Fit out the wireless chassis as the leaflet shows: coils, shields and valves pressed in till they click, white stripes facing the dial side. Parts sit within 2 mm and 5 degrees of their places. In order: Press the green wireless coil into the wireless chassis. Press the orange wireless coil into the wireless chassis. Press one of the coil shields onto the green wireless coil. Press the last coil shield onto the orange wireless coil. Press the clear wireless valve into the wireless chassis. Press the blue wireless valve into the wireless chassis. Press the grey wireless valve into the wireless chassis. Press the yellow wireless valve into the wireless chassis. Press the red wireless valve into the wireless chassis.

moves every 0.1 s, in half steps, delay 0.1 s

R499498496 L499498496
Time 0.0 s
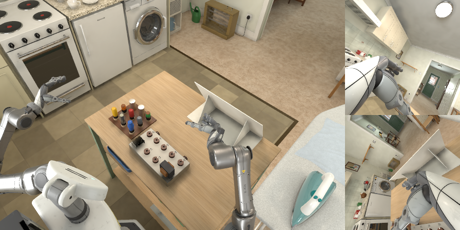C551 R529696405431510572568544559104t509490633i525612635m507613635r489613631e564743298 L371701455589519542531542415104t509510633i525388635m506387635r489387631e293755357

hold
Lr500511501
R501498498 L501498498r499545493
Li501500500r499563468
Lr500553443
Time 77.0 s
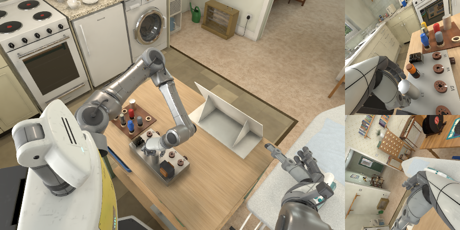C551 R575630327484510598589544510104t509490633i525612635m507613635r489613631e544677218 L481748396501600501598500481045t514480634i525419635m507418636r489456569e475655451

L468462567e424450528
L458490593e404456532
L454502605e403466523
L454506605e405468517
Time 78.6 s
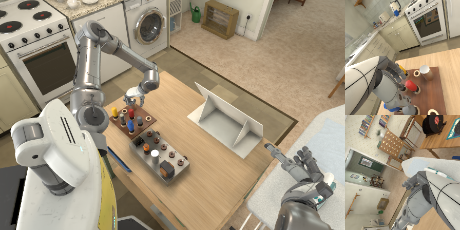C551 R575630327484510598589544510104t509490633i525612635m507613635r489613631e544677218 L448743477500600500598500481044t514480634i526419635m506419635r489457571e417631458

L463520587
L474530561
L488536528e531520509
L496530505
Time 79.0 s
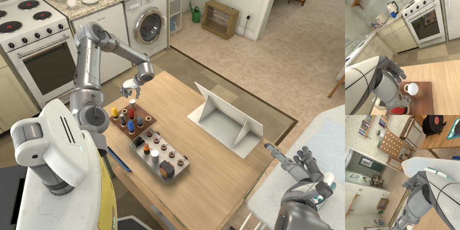C551 R575630327484510598589544510104t509490633i525612635m507613635r489613631e544677218 L442748492500600500598500481044t514480634i526419635m506419635r489457571e419633459

hold
L497502497500500500500
hold
hold
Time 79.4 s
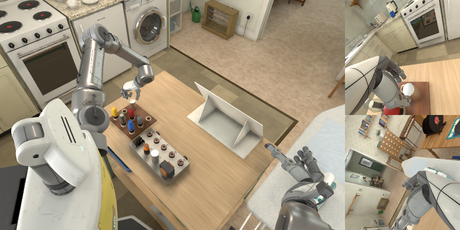C551 R575630327484510598589544510104t509490633i525612635m507613635r489613631e544677218 L442752493500600500598500481044t514480634i526419635m506419635r489457571e422635459

L497510497
L497522497
L497532497
L496534499
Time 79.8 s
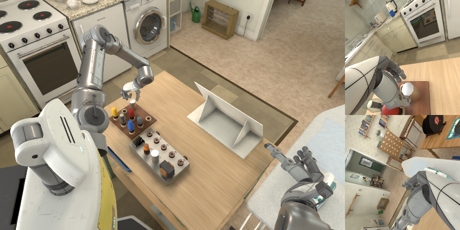C551 R575630327484510598589544510104t509490633i525612635m507613635r489613631e544677218 L442755493500600500598500481044t514480634i526419635m506419635r489457571e424637460

L497528497
L499518497t500498500i500502500m500501500
L499510497t501494500i500505500m500505500
L499506497i500505500
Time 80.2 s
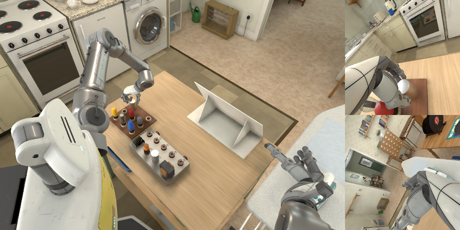C551 R575630327484510598589544510104t509490633i525612635m507613635r489613631e544677218 L441761493500600500598500481044t514479634i526420635m506419635r489457571e426640461

Lt501495500i500505500m500504500
Lt501495500i500505500m500505500
Lt500499500i500501500m501500500
Lt501484496i499507498m500506498r500500499
Lt503468489i498515496m500513495r500500497
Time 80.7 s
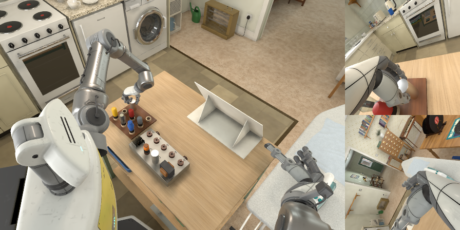C551 R575630327484510598589544510104t509490633i525612635m507613635r489613631e544677218 L441762493500600500598500481033t514474635i526425636m507425635r489457571e427641461

Lt505457482i497521493m499520492
Lt505460483i497522493r500500497
Lt505460482i497523492m499522491r500500497
Lt505460482r500500497
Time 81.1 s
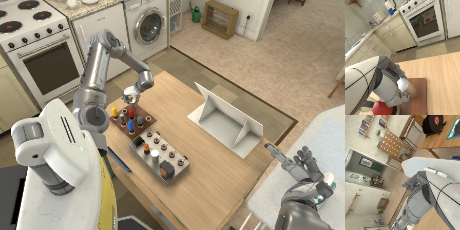C551 R575630327484510598589544510104t509490633i525612635m507613635r489613631e544677218 L441762493500600500598500481029t515471634i526425635m507425635r489457568e427641461

Lt504460482r500500497
Lt504460482r500499497
L499496497t504460482r500499497
Lt504460482r500499497
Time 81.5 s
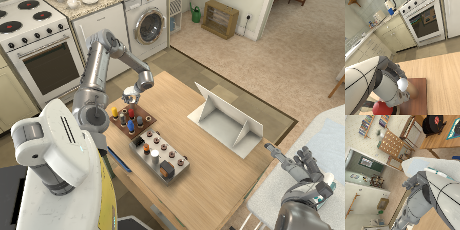C551 R575630327484510598589544510104t509490633i525612635m507613635r489613631e544677218 L441762493500600500598500481029t515471634i527426635m506425635r489456564e427641461

Lt504460482r500499498
Lt504460482r500499498
Lt504460482r500498499
L499488497t504460482
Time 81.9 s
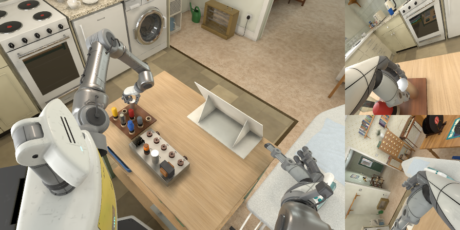C551 R575630327484510598589544510104t509490633i525612635m507613635r489613631e544677218 L441762493500600500598500481029t515471634i527426635m506425635r489454561e427641461

L499472497t504460482
L497448497t504460482
L497424497t504460482
L501410485t504460482
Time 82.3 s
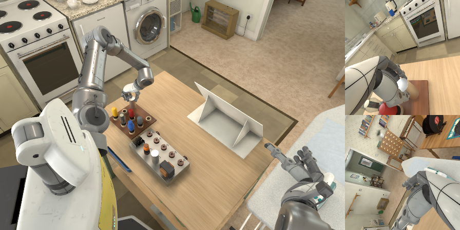C551 R575630327484510598589544510104t509490633i525612635m507613635r489613631e544677218 L441754493500600500598500481029t515471634i527426635m506425635r489453560e424637460

L509408467t504460482
L518424443t504460482
L526450420t504460482
L530472404t504460482
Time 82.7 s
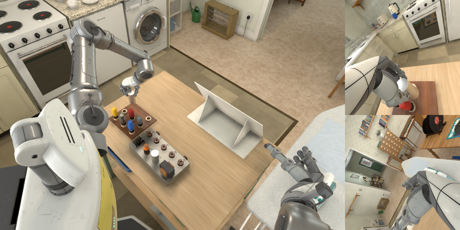C551 R575630327484510598589544510104t509490633i525612635m507613635r489613631e544677218 L444737485501600501598500481029t515471634i527426635m506425635r489453560e413628456

L532482399t504460482
L532484397t504460482
L532484397t504460482
L532484397t504460482
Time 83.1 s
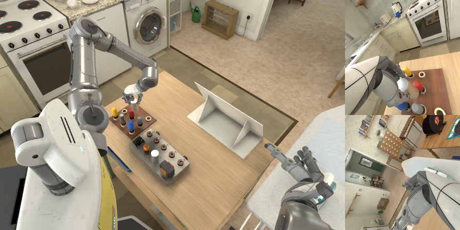C551 R575630327484510598589544510104t509490633i525612635m507613635r489613631e544677218 L451733462501600501598500481029t515471634i527426635m506425635r489453560e414627456

L532484397t504460482
L532484397t504460482i496523492
L534484398t504460482e562516511
L532486397t504460482
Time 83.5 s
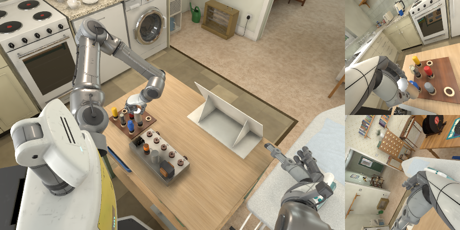C551 R575630327484510598589544510104t509490633i525612635m507613635r489613631e544677218 L458730441501600501598500481029t515471634i526426635m506425635r489453560e422630458

L533484395t504460482
L532486397t504460482
L532484397t504460482
L530494404t504460482
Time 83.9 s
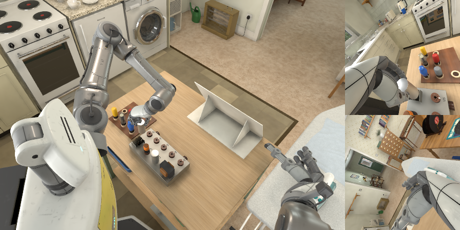C551 R575630327484510598589544510104t509490633i525612635m507613635r489613631e544677218 L464727422501600501598500481029t515471634i526426635m506425635r489453560e433633460

L525510418t504460482e598532492
L516524442t504460482
L506532470t504460482
L499528491t504460482
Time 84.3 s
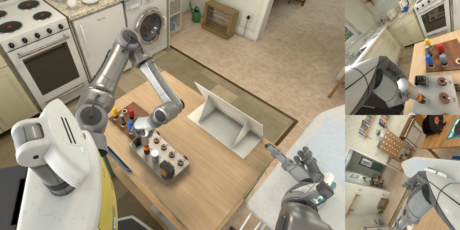C551 R576630327484510598589544510104t509490633i525612635m507613635r489613631e544677218 L469730408500600501598500481029t515471634i526426635m506425635r489453560e452639459

Lt503460482
Lt503460482
Lt503460482
Lt503460482
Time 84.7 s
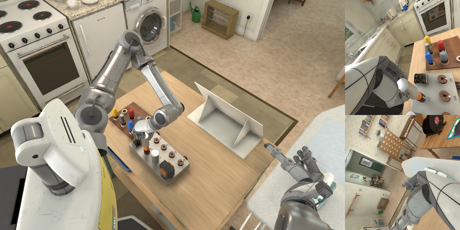C551 R575630327484510598589544510104t509490633i525612635m507613635r489613631e544677218 L469733408500600500598500481029t515471634i526426635m506425635r489453560e454641459

L501504498t503460482
L501516498501500503500t503460482
L501528498t503460482
L501538498501500503500t503460482
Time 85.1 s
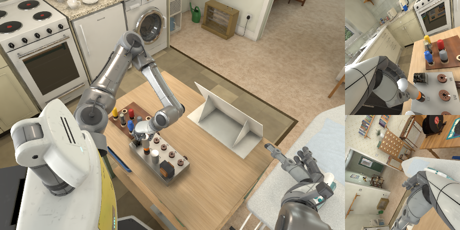C551 R575630327484510598589544510104t509490633i525612635m507613635r489613631e544677218 L469735408499600501598501481029t515471634i526426635m506425635r489453560e455642458

L499546497t503460482
L499552497t503460482
L499550497t503460482
L498546499t503460482
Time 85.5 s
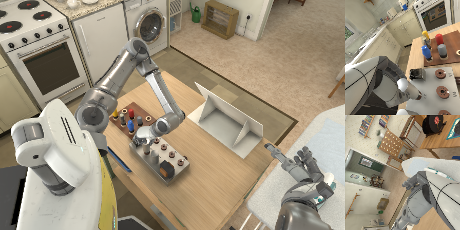C551 R575630327484510598589544510104t509490633i525612635m507613635r489613631e544677218 L469746408498600501598502481029t515471634i526426635m506425635r489453560e459649458

L498536499t503460482
L498528499t503460482
L499522497t503460482
L498524499t503460483
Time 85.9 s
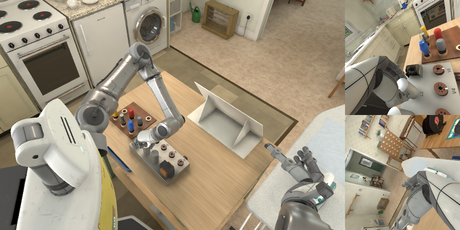C551 R575630326484510598589544510104t509490633i525612635m507613635r489613631e544677218 L469752408498600501598502481029t515471634i526426635m506425634r489453560e462654457

L499526497t505459482i497522493m500520492e517510495
Lt505459482e515512495
L501520498t505458482m499519494
Lt505458482m499519494
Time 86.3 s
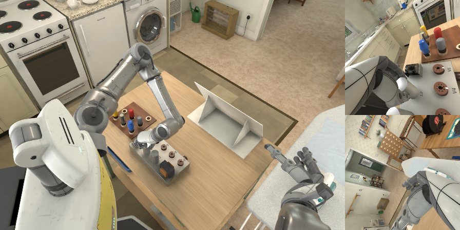C551 R575630326484510598589544510104t509490633i525612635m507613635r489613631e544677218 L469753408498600501598503481029t515471634i526426635m507426633r489453560e463654457

Lt505458482
L500512500t505458482
L500504500t505458482
L501498498t505458482
L501494498t505459482
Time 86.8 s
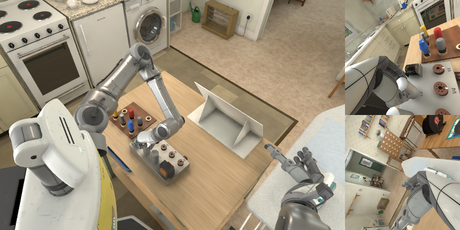C551 R575630326484510598589544510104t509490633i525612635m507613635r489613631e544677218 L469753408498600501598502481029t515471634i526426635m507426633r489453560e463654457

L501494498t505459482
L501494498t505459482
Lt505459482
Lt505459482
Lt505459482
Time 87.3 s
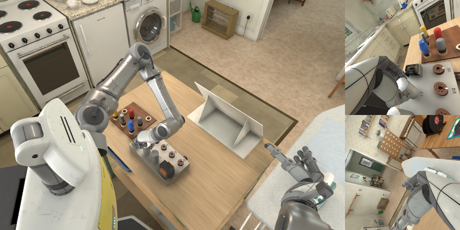C551 R575630327484510598589544510104t509490633i525612635m507613635r489613631e544677218 L469753408498600501598502481029t515471634i526426635m507426634r489453560e462654457

L501496498t502478493i498511497m499511497
L501500498t500501500i500501500m500501500
L501502498i500499500m500499500
hold
Lt500500499i500499500
Lm500499500
Lt499505500i500496500m500496500
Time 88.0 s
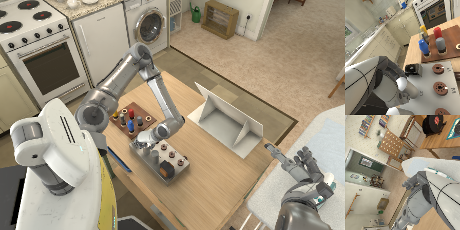C551 R575630327484510598589544510104t509490633i525612635m507613635r489613631e544677218 L469753408498600501598502481034t515473633i527423635m507423634r489453560e462654457

Lt499507501i499494500m500493501r500502505
Li499494500m500493501r500503507
Lt500502501i499498500m500497501r500503507
L497496497i500502500m500501500r500501506
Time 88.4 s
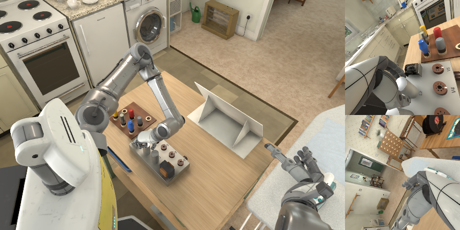C551 R575630327484510598589544510104t509490633i525612635m507613635r489613631e544677218 L470753408498600501598502481047t514480634i526417635m507416635r489456566e463654457

L497482497t500499500m500503500
L498462499m500503500
L494438506500498500500r500500501
L484426516500494500500
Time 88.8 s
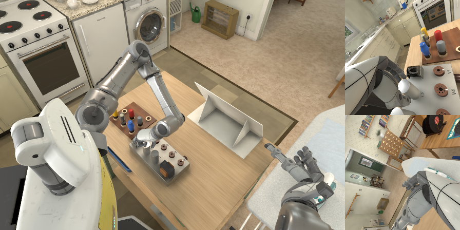C551 R575630327484510598589544510104t509490633i525612635m507613635r489613631e544677218 L469748408498600501598502481043t514479634i526419635m507419635r489456571e461652457

L464444542500488500500
L446472568500480500500t500498500i500502500m500502500
L435488581500476500500t501495500i500505500m500505500
L435490583500476500500t501490498i499505499m500505499r500500499
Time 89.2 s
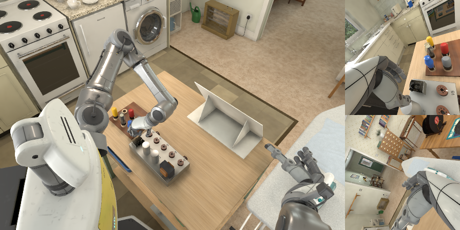C551 R575630326484510598589544510104t509490633i525612635m507613635r489613631e544677218 L462738419499600500600501492041t514478634i526421635m507420635r489457571e444641460

L435490583502476501500t500499500i500501500m500501500r500500501
L436490584503476499500t500498500i500501500m500501500r500500501
L437490582503476499500t501486497i499508499m500508498r500500498
L435490581500476500500t500501500i500501500m500501500r500500499
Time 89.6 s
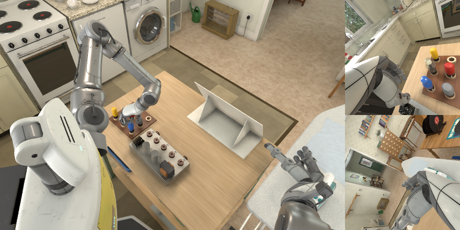C551 R575630327484510598589544510104t509490633i525612635m507613635r489613631e544677218 L448737437499600500600501509033t515473634i526424635m507424635r489457572e421631459

L435492583500476500500r500500501
L435494581501476498500t498509502r500500501e449480478
L443504571503480499500r500500501e465490485
L454516558502484501500
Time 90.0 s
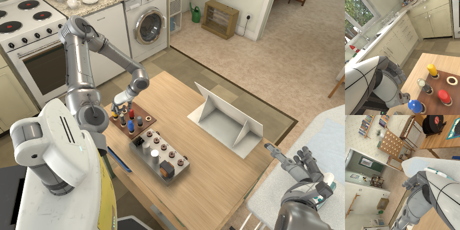C551 R575630327484510598589544510104t509490633i525612635m507613635r489613631e544677218 L435736455500600500596500527033t515474634i526425635m507425635r489457571e407624454

L474526531502490501500
L490530509t500499500
L499520497
hold
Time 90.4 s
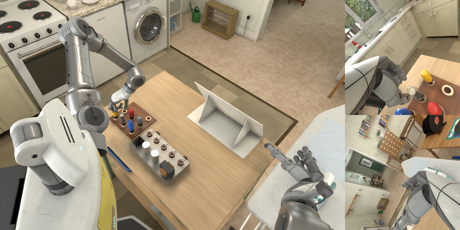C551 R575630327484510598589544510104t509490633i525612635m507613635r489613631e544677218 L431742461499600500595501533033t514474635i526425635m507424635r489457572e406625454

hold
hold
L498510499500498500500
L497522501501494498500
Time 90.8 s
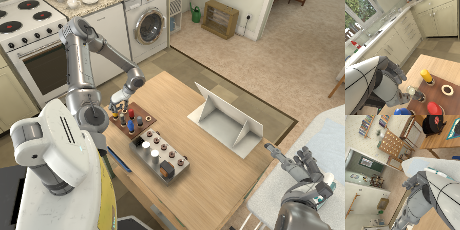C551 R575630327484510598589544510104t509490633i525612635m507613635r489613631e544677218 L431743461500600500594500533033t515474635i526425635m507424635r489457572e408626455

L497532501501494498500
L496534499
L497528497
L497518497t500497500i500501500m500501500
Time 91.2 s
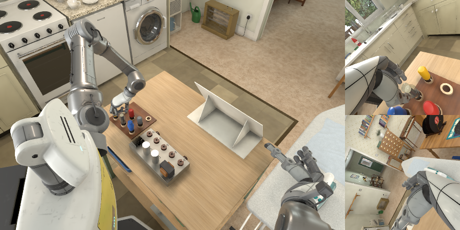C551 R575630327484510598589544510104t509490633i525612635m507613635r489613631e544677218 L430749461500600500593500536033t515474635i526425635m507424635r489457572e411628456

L499508497t501494500i500504500m500505500
L499504497500500500500
L499502497t501495500i500505500m500505500
Lt501495500i500505500m500505500
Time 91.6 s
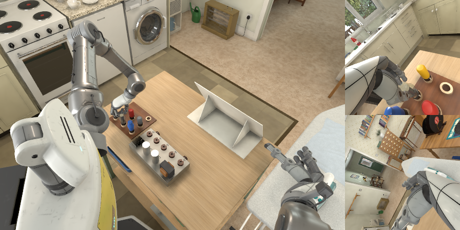C551 R575630327484510598589544510104t509490633i525612635m507613635r489613631e544677218 L430751461500600500593500536024t515468635i526428635m507429635r489457572e413630457

Lt500500499m500501500
Lt500498499i499500500
Lt502484495i499506498m500506497r500500498
Lt503471490i498512496m499513495r500500497
Lt503471489i498513495m499514494r500500497
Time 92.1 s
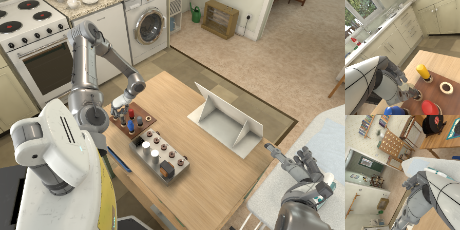C551 R575630327484510598589544510104t509490633i525612635m507613635r489613631e544677218 L430752461500600500593500536020t516467634i525431635m507430635r489457571e413630457

Lt502475491i498512496m500513495r500500497
L499494497t502476491r500500497
L499478497t502476491r500500497
L499456497t502476491r500500497
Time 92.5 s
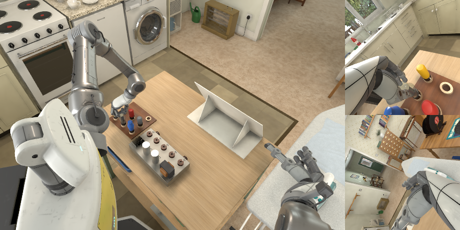C551 R575630327484510598589544510104t509490633i525612635m507613635r489613631e544677218 L430751461500600500593500536018t516465634i526431635m507431635r489457567e413630457

L499428497t502475491i498513496r500499497
L499406496t502473490i498514496m499514494r500499497
L508396488t503470488i497515495m499516493r500499497
L523400476500502500500t503467485i497517494m499517492r500499498e456478476
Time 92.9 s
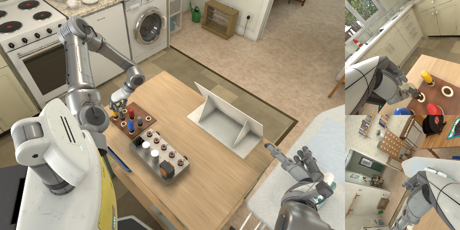C551 R575630327484510598589544510104t509490633i525612635m507613635r489613631e544677218 L431738461500600501593499536018t516465634i526431635m507431635r489456563e404623453

L549430458500506500500t503466485
L573464439499510502500t503466485r500498499
L585490428499512502500t503467485m499518492
L587500427499512502500t503467485
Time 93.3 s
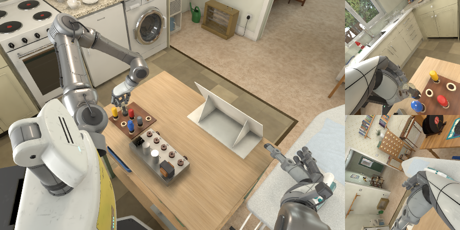C551 R575630327484510598589544510104t509490633i525612635m507613635r489613631e544677218 L442723451500600501595500531017t516465634i526431635m507431635r489454561e404622452

L585504426498512499500t503467485
L586504424498512499500t503467485i497518493
L586504424498510499500t503467485
L586504424500512500500t503467486
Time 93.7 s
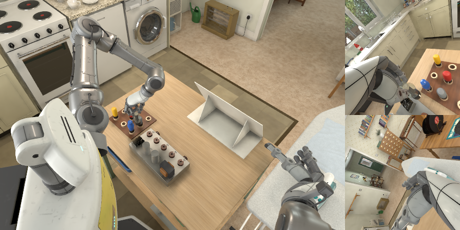C551 R575630327484510598589544510104t509490633i525612635m507613635r489613631e544677218 L459724438500600501597500523017t516464634i526431635m507431635r489453560e417628457

L586506424501512498500t503467486
L586506424499512497500t503467486e616534503
L585504426498510499500t503467485e618530495
L585504426498512499500t503467485e622530486
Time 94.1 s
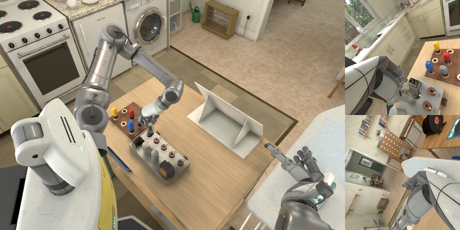C551 R575630327484510598589544510104t509490633i525612635m507613635r489613631e544677218 L479726420500600501599500514017t516465634i526432635m507431635r489453560e447637459

L584504426498512499500t503467485
L585504426501512498500t503467485
L585504426501510498500t503467485
L583508428499510497500t503467486
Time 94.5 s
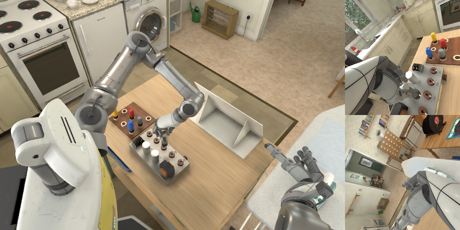C551 R575630327484510598589544510104t509490633i525612635m507613635r489613631e544677218 L495727407499600501600501506017t516465634i526432635m507431635r489453560e466642455

L576518436499510497500t503467486
L562528445501510498500t503467486
L535536468t503467486
L510536489t503467485
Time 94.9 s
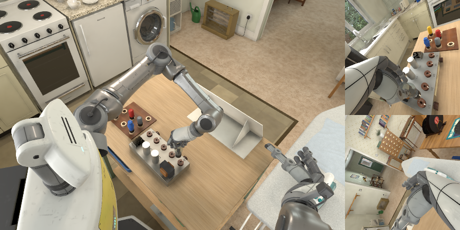C551 R575630327484510598589544510104t509490633i525612635m507613635r489613631e544677218 L511730393499600501600501499017t516465634i526432635m507431635r489453560e486649445

L497524501499500497500t503467485
Lt503467485
Lt503467486
Lt503467486
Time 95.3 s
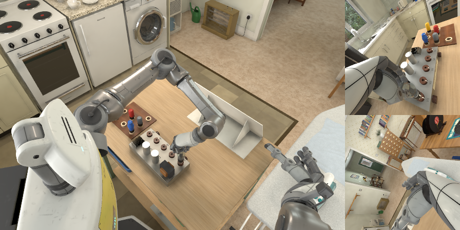C551 R575630327484510598589544510104t509490633i525612635m507613635r489613631e544677218 L513736392500600501600500498017t516465634i526432635m507431635r489453560e488652444

L498500499t503467486
L498510499t503467486
L497520501498498499500t503467486
L497526501t503467486
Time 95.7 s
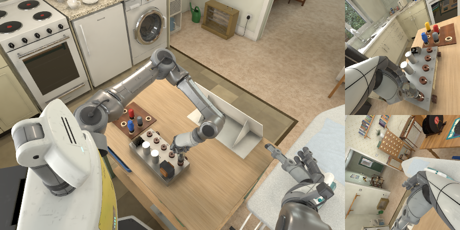C551 R575630326484510598589544510104t509490633i525612635m507613635r489613631e544677218 L513737391500600500600500498017t516465634i526432635m507431635r489453560e488654444

L498526499t503467486e512512491
L499524497500500500500t503467486
L498520499t503467486
L497526501t503467485
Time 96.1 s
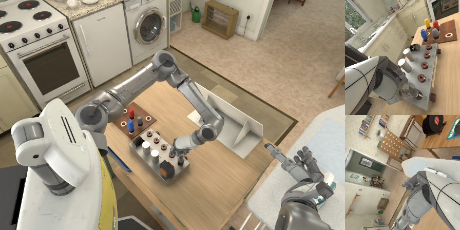C551 R575630327484510598589544510104t509490633i525612635m507613635r489613631e544677218 L513742392500600500600500499017t516465634i526432635m507431635r489453560e489655443

L497532501t504465484i497516494m499517492
Lt504465484m499516493
Lt504465485
Lt504466485
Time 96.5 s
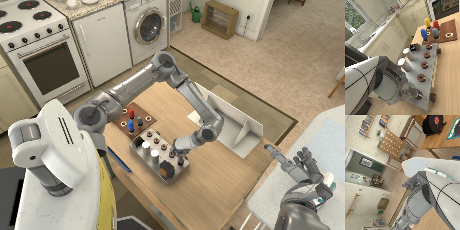C551 R575630326484510598589544510104t509490633i525612635m507613635r489613631e544677218 L513742391500600500600500499017t516465633i527432634m507431634r489453560e489656443

L497528501t504466485
L497526501t504466485
L497516501t504466485
L497504501t504466485
L496498501t504466485
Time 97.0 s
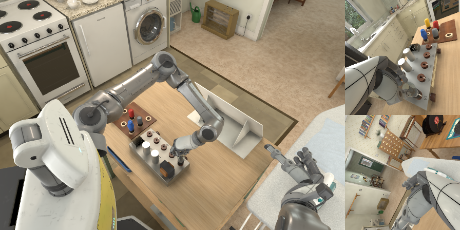C551 R575630326484510598589544510104t509490633i525612635m507613635r489613631e544677218 L513742392500600500600500499017t516464633i527431634m506430635r489453560e489656443

L496492499t504466485
L496492499t504466485
Lt503469487i496516495m500516493
Lt504468486
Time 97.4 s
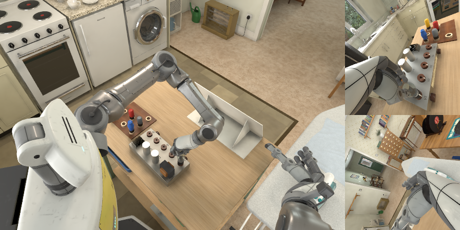C551 R576630327484510598589544510104t509490633i525612635m507613635r489613631e544677218 L513742392500600500600500499017t516464633i527431635m506431635r489453560e489655443

Lt504466485i496517494m499517493
Lt503474490i498513496m499513495
L496498499t501491498i500505499m500504499
L496502499t500501500i501500500m501499500
Li500499500
Li499498500m500499500
